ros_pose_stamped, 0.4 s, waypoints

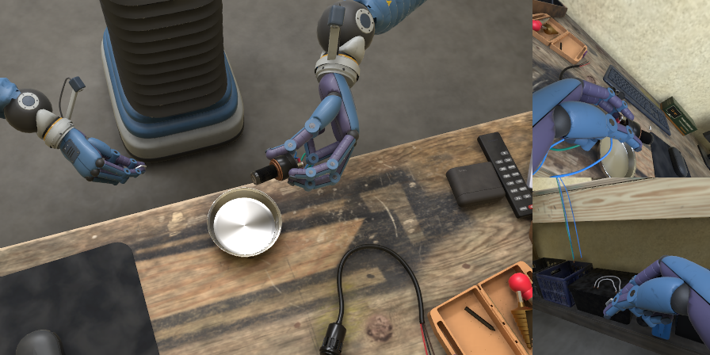R 647 -163 676, 16 77 -62, 96 1 27, 0, tips 16 37 143, 15 49 143, 6 35 74, -9 33 63. L 891 42 1025, 39 -91 -9, -89 -41 21, 27, tips 13 -24 145, 24 -64 143, 6 -69 143, -9 -36 57. Camera 1210 -129 1658, -42 19 -89, 31 95 6
right_pose: {position: {x: 0.6474, y: -0.1633, z: 0.6765}, orientation: {x: -0.589, y: -0.679, z: -0.382, w: 0.213}}
right_gripper: {position: 0.0000}
right_thumb: {thumb_x: 0.0164, thumb_y: 0.0374, thumb_z: 0.1434}
right_index: {index_x: 0.0148, index_y: 0.0490, index_z: 0.1425}
right_middle: {middle_x: 0.0063, middle_y: 0.0352, middle_z: 0.0744}
right_ring: {ring_x: -0.0092, ring_y: 0.0331, ring_z: 0.0634}
left_pose: {position: {x: 0.8906, y: 0.0417, z: 1.0250}, orientation: {x: 0.657, y: -0.340, z: 0.521, w: 0.426}}
left_gripper: {position: 0.0274}
left_thumb: {thumb_x: 0.0131, thumb_y: -0.0242, thumb_z: 0.1453}
left_index: {index_x: 0.0242, index_y: -0.0645, index_z: 0.1426}
left_middle: {middle_x: 0.0055, middle_y: -0.0687, middle_z: 0.1431}
left_ring: {ring_x: -0.0089, ring_y: -0.0359, ring_z: 0.0575}

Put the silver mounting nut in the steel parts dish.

right_pose: {position: {x: 0.6775, y: -0.1660, z: 0.7730}, orientation: {x: -0.654, y: -0.634, z: -0.372, w: 0.177}}
right_thumb: {thumb_x: 0.0154, thumb_y: 0.0439, thumb_z: 0.1424}
right_index: {index_x: 0.0158, index_y: 0.0424, index_z: 0.1400}
right_middle: {middle_x: 0.0064, middle_y: 0.0350, middle_z: 0.0724}
right_ring: {ring_x: -0.0092, ring_y: 0.0331, ring_z: 0.0629}
left_pose: {position: {x: 0.8908, y: 0.0414, z: 1.0254}, orientation: {x: 0.656, y: -0.339, z: 0.522, w: 0.427}}
left_gripper: {position: 0.0123}
left_thumb: {thumb_x: 0.0159, thumb_y: -0.0560, thumb_z: 0.1420}
left_index: {index_x: 0.0219, index_y: -0.0497, index_z: 0.1374}
left_middle: {middle_x: 0.0055, middle_y: -0.0457, middle_z: 0.1331}
left_ring: {ring_x: -0.0088, ring_y: -0.0360, ring_z: 0.0575}
